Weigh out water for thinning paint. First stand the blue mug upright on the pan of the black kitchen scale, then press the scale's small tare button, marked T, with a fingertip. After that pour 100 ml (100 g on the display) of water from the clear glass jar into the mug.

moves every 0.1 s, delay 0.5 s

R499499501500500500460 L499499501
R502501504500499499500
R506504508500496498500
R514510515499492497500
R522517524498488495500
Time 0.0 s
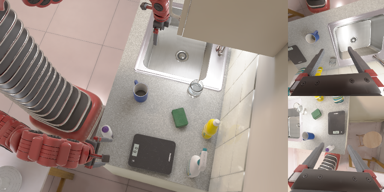C569 R464756289534593516472526408080e396708294 L517760423500600500539500592080e474698445

R530523533498484494500e522520516 Le502498498
R533527540498481493500e527530522
R535529544498479491500e528535524
R533531545497479491500e526530523
R531531545497479491500e523524522
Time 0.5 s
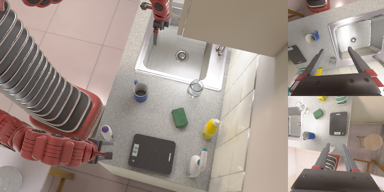C569 R469760294535592518480526406040e399709296 L517760423500600500539500592080e474698445

R527531547497479492500e523520520
R525530547498479491500e521520518
R521531549498478491500e518521520
R520531550498479491500e518520521
R517531552497479491500e518517521
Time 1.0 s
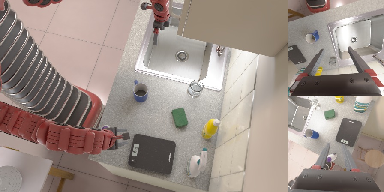C569 R484773311538588527512524404040e409721305 L517760423500600500539500592080e474698445

R514531553497479491500e517508519
R510532553497478491500
R508532552498479491500
R506532554498479491500e522497521 L498499500e502499497
R503531553498480492500
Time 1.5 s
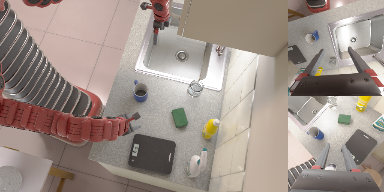C569 R494787332539585536545517412040e418730314 L517760423500600500539500592080e474698445

R501529546497482492500e522495523
R499523539498485493500e518502521
R498517529498489495500e516499518
R498509518499493497500e511501511
R498504509e507501506
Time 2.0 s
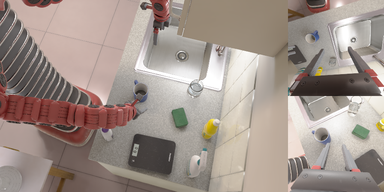C569 R499801356536581546572507431040e426731323 L517760423500600500539500592080e474698445

Re503499502
hold
hold
hold
hold
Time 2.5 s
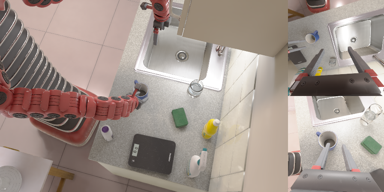C569 R499809368533580550583500444040e431731329 L517760423500600500539500592080e474698446

hold
hold
R497497499
hold
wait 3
R500503502
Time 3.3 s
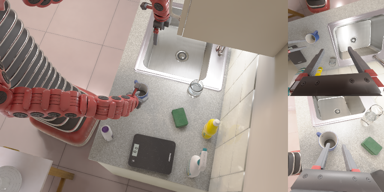C569 R499809368534580550583500444040e431731329 L517760423500600500539500592080e474698446

R502508505
R506516511e514509510
R509522515e517514513
R510526517e520518517
R510526516
R507521513
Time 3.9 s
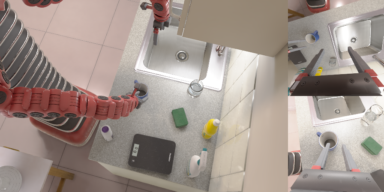C569 R499810368533580550583500444040e431731330 L517760423500600500539500592080e474698445

R505514510
R502508505
R500503502
hold
R498499500500500499460
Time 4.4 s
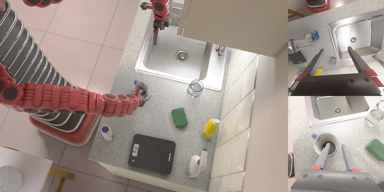C569 R504820375533580550583501444040e438739336 L517760423500600500539500592080e474698445

hold
R498498500500500500500
R498498500
hold
hold
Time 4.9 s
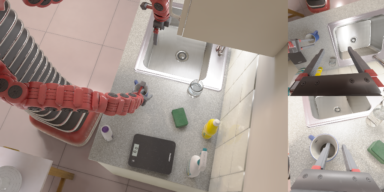C569 R505823376533580550583500444040e439740337 L517760423500600500539500592080e474698446

hold
hold
R499493500
R499484499
R500468495500502499500
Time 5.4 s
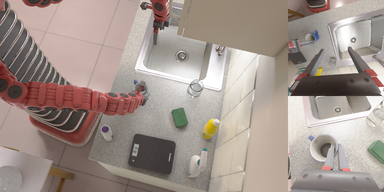C569 R504822376533580550583501444010e439740337 L517760423500600500539500592080e474698446

R501457488500505500500
R502459473500511500500
R504471459501516500500
R505484447501520500500
R506492443501522500500
R506496442500523500500
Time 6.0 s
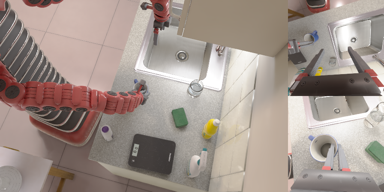C569 R505815374535580548581500442010e438733336 L517760423500600500539500592080e474698446

R506497443500523500500
R506497444500523500500
R505497444500522500500
R504498443500522500500
R505497442500523500500
